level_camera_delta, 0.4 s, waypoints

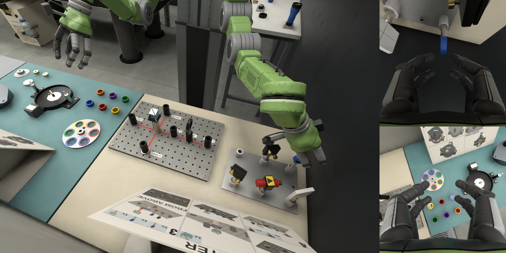R -386 344 540, -39 79 -48, -77 0 64, 50, tips 18 -33 147, 18 33 147, -18 33 147, -18 -33 147. L 352 453 264, 64 77 -5, 7 0 100, 30, tips 19 23 146, 18 -23 147, -18 -23 146, -18 23 147. Base. Camera 586, 1 79 62, 100 -1 0

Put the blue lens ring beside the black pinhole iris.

R499501500500499500501t500500500i500500500m500500500r500500500 L500503500500500500498t500498500i500503500m500502500r500498500 B500500500
